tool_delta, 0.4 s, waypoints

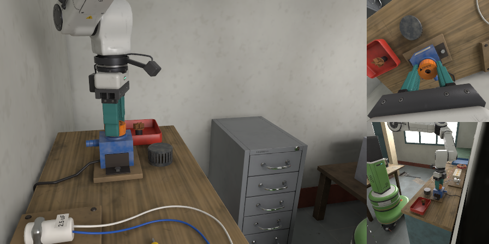R -144 226 622, 0 100 0, -3 0 -100, 43. Camera 1100, 1 32 95, 100 -2 0

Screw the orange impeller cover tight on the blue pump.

R501500502501500600494
